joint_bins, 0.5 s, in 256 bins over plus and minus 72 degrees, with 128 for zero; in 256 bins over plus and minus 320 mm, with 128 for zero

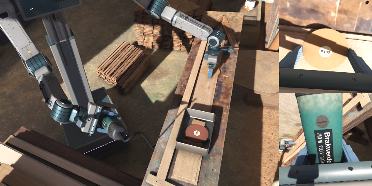R joints 32 -12 66 43 -73 165, 722 51 951, 30 79 -53, 40 -61 -69, 59. L joints 21 43 45 41 -77 18, 495 707 784, 0 0 -100, 74 -67 0, 100. Torso joints 864. Camera 1357 -65 1746, -66 25 -71, 42 90 -8

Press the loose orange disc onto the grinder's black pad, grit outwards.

128 128 128 128 128 128 113 116 136 161 137 113 146 209 128
